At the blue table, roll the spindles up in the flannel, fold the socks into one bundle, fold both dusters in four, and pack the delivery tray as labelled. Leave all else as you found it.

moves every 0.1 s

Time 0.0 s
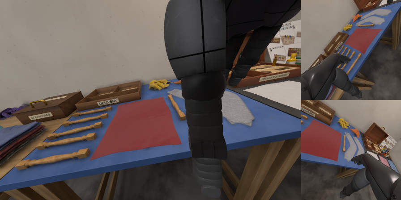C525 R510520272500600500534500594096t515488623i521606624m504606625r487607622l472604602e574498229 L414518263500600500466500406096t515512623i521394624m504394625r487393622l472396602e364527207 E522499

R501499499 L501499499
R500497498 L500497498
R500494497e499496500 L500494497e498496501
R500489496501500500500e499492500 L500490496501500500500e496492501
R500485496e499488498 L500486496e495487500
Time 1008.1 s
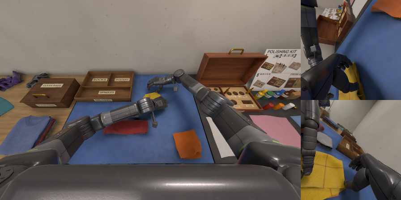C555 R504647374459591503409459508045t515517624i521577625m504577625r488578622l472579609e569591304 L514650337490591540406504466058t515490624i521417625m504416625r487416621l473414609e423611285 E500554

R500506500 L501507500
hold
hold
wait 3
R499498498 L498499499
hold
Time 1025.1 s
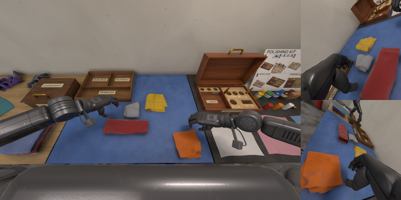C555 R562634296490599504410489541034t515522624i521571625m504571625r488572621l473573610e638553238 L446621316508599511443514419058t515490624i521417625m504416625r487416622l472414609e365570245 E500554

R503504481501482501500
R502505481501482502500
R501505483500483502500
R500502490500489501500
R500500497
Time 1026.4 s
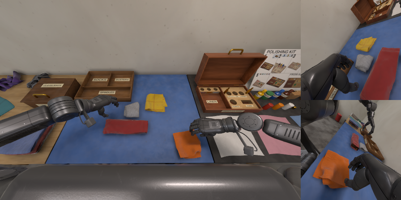C555 R563636288487599502402487517034t515522624i521571625m504571625r488572621l473573610e638553237 L446621316508599511443514419058t515490624i521417625m504416625r487416622l472414609e365570245 E500554

hold
R500499501 L500499501
Re500503497 Le499500501
R500498501e500506494 L500499501e498502501
Re500509492 L500499500e498505500
Re500511491 Le498507500
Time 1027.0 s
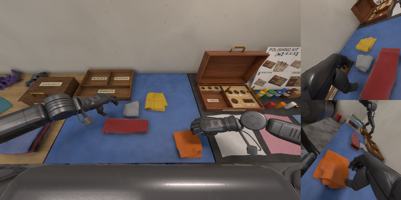C555 R563632287487599503402487517034t515522624i521571625m504571625r488572621l473573610e638552234 L446617315508599511443514419058t515490624i521417625m504416625r487416622l472414609e364567245 E500554

Re500512492 Le498508501
Re500512492 Le498509501
R500500501e499512492 Le498509501
Re499512493 Le498509501
R500500501e499512493 L499500502e498510501
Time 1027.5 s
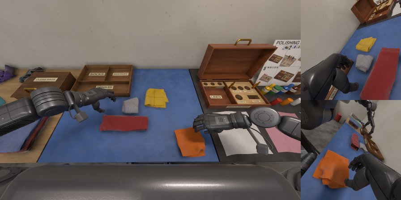C556 R563623285487599503402487517034t515522624i521571625m504571625r488572621l473573610e637549228 L446608313508599511443514419058t515490624i521417625m504416625r487416622l472414609e364562244 E500554

Re499513493 Le498510502
R500500501 L500500501
hold
hold
hold
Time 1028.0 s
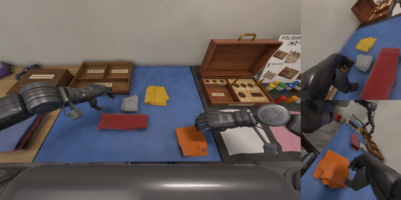C557 R563619284487599503402487517034t515522624i521571625m504571625r488572621l473573610e637548225 L446603312508599511443514419058t515490624i521417625m504416625r487416622l472414609e363560243 E500554

hold
hold
L513503510500505500500t500502500i500498500m500498500r500498500l500498500
L526506520499511501500t500507500i500493500m500493500r500493500l500493499
L532507524499513502500t500510500i500490500m500490500r500490500l500492498
L532506523499513502500
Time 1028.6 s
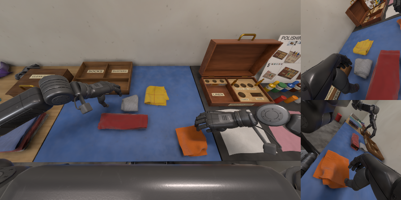C557 R563619284487599502402487517034t515522624i521571625m504571625r488572621l473573610e637548225 L455606318508599509434512426070t515495624i521411625m504410625r487410622l472408608e369576256 E500554

L532506520499513501500r500496500l500497499
L530506519499512501500
L529507518499512501500
L529508518499513502500
L529508517499513502500
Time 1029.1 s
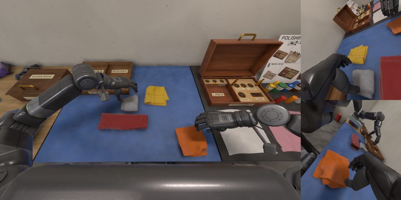C557 R563619284487599502402487517034t515522624i521571625m504571625r488572621l473573610e637548225 L471609328507600505418508444079t515500624i521407625m504406625r487406622l472405607e384587275 E500554

L529508517499512501500
L529508516500512501500
L529508515500513501500
L531508515501513501500
L532509515501513501500
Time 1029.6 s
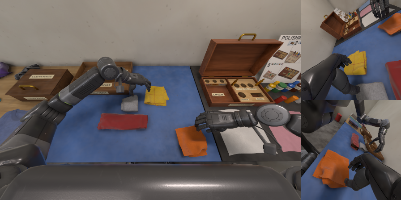C557 R563619284487599502402487517034t515522624i521571625m504571625r488572621l473573610e637548225 L488614337505600502406505465079t515500624i521407625m504406625r487406622l472405607e400591289 E500554

L532509514501513501500
L530509513500512501500
L527510512500513501500
L523510510501513501500
L518511507501513501500
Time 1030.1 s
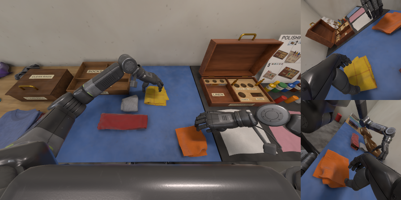C557 R562619284487599502402487517034t515522624i521571625m504571625r488572621l473573610e637548225 L503620343503600502401503489079t515500624i521407625m504406625r487406622l472405607e417591299 E500554

L513512505500512501500
L507513504500508501500
L504514502500504500500
L502515500501502500500
L502516500501502500500
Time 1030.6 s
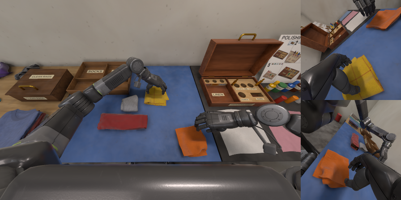C557 R562619284487599502402487517034t515522624i521571625m504571625r488572621l473573610e637548225 L508627345501600502400501503079t515500624i521407625m504406625r487406622l472405607e423592300 E500554

L501517501500502500500
L500517500500502499500
L500510500
hold
L499499500
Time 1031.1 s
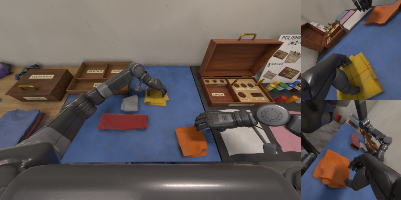C557 R562619284487599502402486517034t515522624i521571625m504571625r488572621l473573610e637548225 L508634345502600502400502505079t515500624i521407625m504406625r487406622l472405607e425595299 E500554

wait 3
L498499500
hold
L498499500
hold
hold
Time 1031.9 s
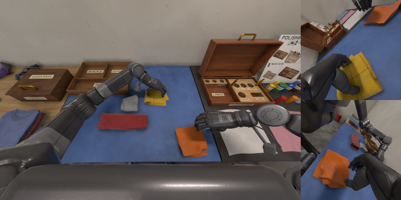C557 R562619284487599502402486517034t515522624i521571625m504571625r488572621l473573610e637548225 L508634345502600502400502505079t515500624i521407625m504406625r487406622l472405607e425595299 E500554

hold
L499500500
L499501500
L499503500
L500503499
L500503499
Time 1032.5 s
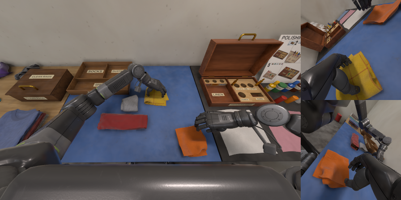C557 R562619284487599502402487517034t515522624i521571625m504571625r488572621l473573610e637548225 L508635345502600502400502505079t515500624i521407625m504406625r487406622l472405607e425595299 E500554

L499503500
L499503500t501500501m500500501
hold
L499503500
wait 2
Lt500497500i500506500m500505500r500505500l500504502
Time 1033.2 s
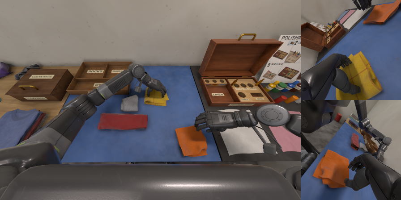C557 R562619284487599502402486517034t515522624i521571625m504571625r488572621l473573610e637548225 L508635346502600502400502505079t515500625i521407625m504407625r487406622l472405607e425595299 E500554

hold
Li500506500
Lt500496500i500506500m500505500r500505500l500505501
Lt500495500i500506500m500505500r500505500l500506501
Li500506500m500505500r500505500l500506500
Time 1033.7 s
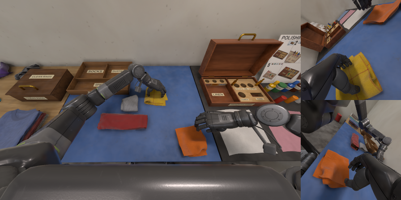C557 R562619284487599502402486517034t515522624i521571625m504571625r488572621l473573610e637548225 L508635346503600502400502505071t515499624i521414625m504413625r487414622l472413609e425595299 E500554

Lt500495500i500506500m500505500r500505500l500505500
Lt500495500i500506500m500505500r500505500l500504500
Lt500494500m500505500r500505500l500505500
Lt500494500i500505500m500505500r500505500l500505500
Lt501494500i500505500m500505500r500505500l500504500
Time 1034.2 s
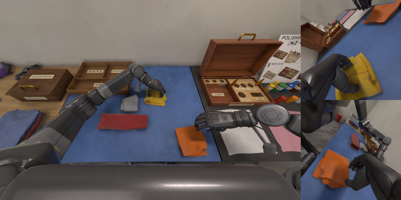C557 R562619284487599502402486517034t515522624i521571625m504571625r488572621l473573610e637548225 L508635346503600502400503505061t514495624i521419625m504419625r487421622l472421609e425595299 E500554

Lt501494500m500505500r500505500l500505500
Lt501494500i500505500m500505500r500505500l500505500
Lt500493500m500505500r500505500l500505500
Lt500493500i500505500m500505500r500505500l500505500
Lt500493500m500505500r500505500l500505500
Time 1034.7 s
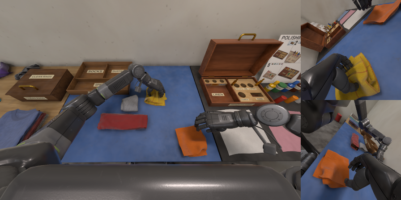C557 R562619284487599502402486517034t515522624i521571625m504571625r488572621l473573610e637548225 L508635346503600502400503505052t514490624i521422625m504425625r487429622l472428609e425595299 E500554

Lt501494500i500505500m500505500r500505500l500505500
Lt501494500m500505500r500505500l500505500
Lt501494500i500505500m500505500r500505500l500505500
Lt501493500m500505500r500506500l500505500
Li500505500m500505500r500506500l500505500
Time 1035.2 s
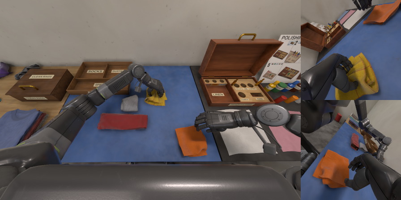C557 R562619284487599502402486517034t515522624i521571625m504571625r488572621l473573610e637548225 L508635346503600502400503505042t515485624i521425625m504432625r487436622l472436609e425595299 E500554

Lt500493500i500505500m500505500r500506500l500505500
Lt500493500i500505500m500505500r500506500l500505500
Lt500493500i501506500m500505500r500506500l500506500
L497503500t500493500i501506500m500505500r500506500l500506500
Lt500492500i500506500m500506500r500506500l500506500
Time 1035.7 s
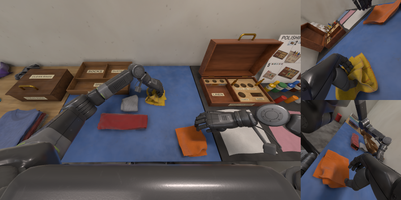C557 R562619284487599502402486517034t515522624i521571625m504571625r488572621l473573610e637548225 L508635346503600502400503505031t515480625i521430626m504438626r487445622l472444609e425595299 E500554

Lt500492500i500506500m500506500r500506499l500506500
Lt500491500i500506500m500506500r500506499l500505500
Lt501491499i500507499m500506499
Lt501490499i500507499m500506499
Lt500495499i500507499m500506499
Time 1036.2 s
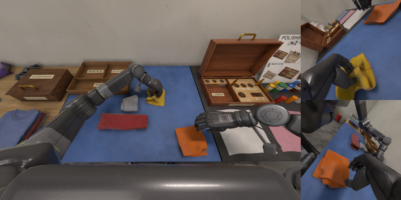C557 R562619284487599502402486517034t515522624i521571625m504571625r488572621l473573610e637548225 L508635346503600502400502505017t515474625i521438625m504446625r487452622l472451610e425595299 E500554

Li500505500m500505500
Li500505500m500505500
Li500506500m500505500
Li500507499m500501499
Li500508499
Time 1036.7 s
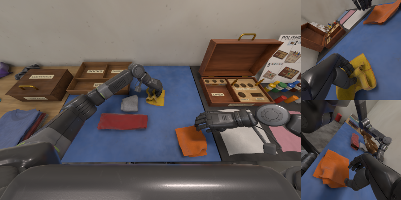C557 R562619284487599502402486517034t515522624i521571625m504571625r488572621l473573610e637548225 L508635346503600502400503505013t515474625i521443626m504450626r487452621l472451609e425595299 E500554

Li500508499
Lt501487498i500506498m500504499
Lt501480495i499509496m500506498
Lt502473492i499512494m500509497
Lt502474492i499511495m500508497
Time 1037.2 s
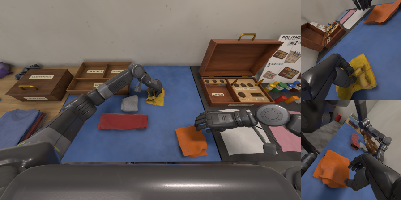C557 R562619284487599502402487517034t515522624i521571625m504571625r488572621l473573610e637548225 L508635346503600502400502505004t515469625i521450626m504451625r487452621l472451609e425595299 E500554

hold
hold
L498503499t502477492
hold
hold
L498503500499500501500
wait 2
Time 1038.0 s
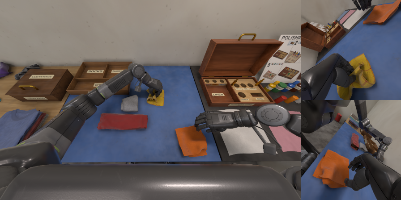C557 R562619284487599502402486517034t515522624i521571625m504571625r488572621l473573610e637548225 L508635346502600502400502505002t515467625i521449625m503452626r487452621l472451609e425595299 E500554

L498504499
hold
L498503500
hold
hold
hold
hold
hold
hold
L498504499
hold
L498503500
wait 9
L498504499
hold
L498503500
hold
hold
hold
Lt501482494i499507497m502503498r500497501l499497501
L498503499500501500500t500502500i500487502m501484502r499484503l496484503
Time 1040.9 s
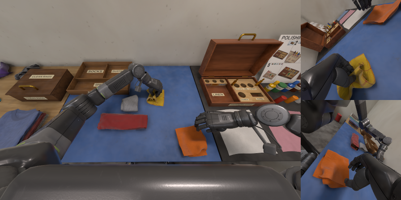C557 R562619284487599502402486517034t515522624i521571625m504571625r488572621l473573610e637548225 L508635346502600502400502506003t515467624i521448626m503451626r487451622l472449610e425595299 E500554

Lt500524501i500466502m499463501r498466503l497465501
L499503499500501500500t500533500i500463500m500459500r499461500l500463498
Lt500532499i500466498m501465498r501473498
L499504499499501501500t500517498i500473495m502477496r502488498l501487496
L499503499499502501500t499505499i500481495m502485496r502493498l502493497
